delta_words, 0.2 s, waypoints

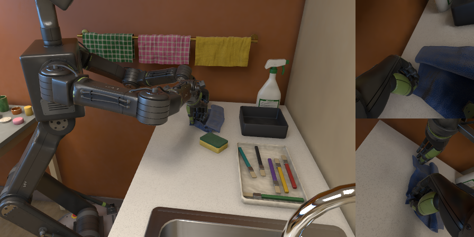R 73 558 1051, 0 100 0, 44 0 90, 1, tips 16 41 122, 21 57 124, 4 57 124, -12 56 122, -27 57 109. L 119 559 1197, 1 100 0, -76 1 -65, 0, tips 16 -49 119, 21 -56 123, 4 -59 124, -12 -60 122, -27 -62 109. Base. Camera 1483, 0 46 89, 100 0 0

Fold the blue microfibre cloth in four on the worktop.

R down 3 away 1 tipaway 0 close 1t503525487i499484493m500493497r500498500l500499500 L left 2 down 4 near 2 tipaway 0t503480489i499513495m500507497r500501500l500501500 B500500500
